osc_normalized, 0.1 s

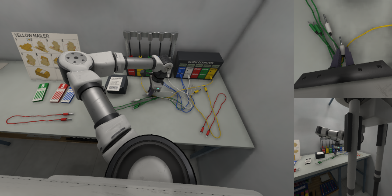R 684 14 35, -5 30 -95, 99 17 0, 14. Base. Head 4 54. Camera 243 5 584, 59 4 -81, 6 -100 0

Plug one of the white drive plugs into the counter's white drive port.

[0.003, -0.006, 0.121, -0.001, 0.001, -0.013, 1.00, 0.000, 0.000, 0.000, 0.000, 0.000]
